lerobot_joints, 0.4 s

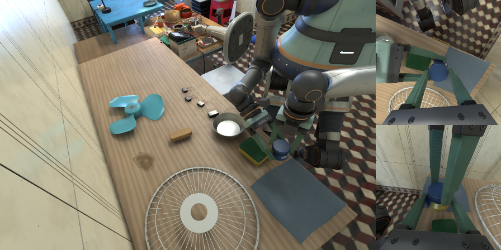R joints -17 -2 15 120 59 -73 116, 393 -148 85, 60 66 -44, 74 -68 0, 58. L joints 81 -16 -94 62 -97 84 -118, 393 -147 123, -1 -1 -100, 30 95 -1, 50. Torso joints 235. Camera 790 -279 647, -61 -26 -75, -27 96 -11
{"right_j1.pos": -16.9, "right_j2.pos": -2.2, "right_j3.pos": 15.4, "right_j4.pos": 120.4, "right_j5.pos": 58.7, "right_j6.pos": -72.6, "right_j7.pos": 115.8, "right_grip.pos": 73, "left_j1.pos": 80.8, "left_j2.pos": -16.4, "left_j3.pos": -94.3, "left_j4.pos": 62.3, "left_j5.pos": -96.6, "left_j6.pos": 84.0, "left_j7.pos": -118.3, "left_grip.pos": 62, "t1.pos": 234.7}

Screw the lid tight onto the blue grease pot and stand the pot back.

{"right_j1.pos": -16.3, "right_j2.pos": -1.4, "right_j3.pos": 15.5, "right_j4.pos": 119.9, "right_j5.pos": 59.5, "right_j6.pos": -73.6, "right_j7.pos": 115.6, "right_grip.pos": 61, "left_j1.pos": 80.9, "left_j2.pos": -16.9, "left_j3.pos": -94.3, "left_j4.pos": 61.6, "left_j5.pos": -96.5, "left_j6.pos": 84.2, "left_j7.pos": -119.6, "left_grip.pos": 80, "t1.pos": 234.8}
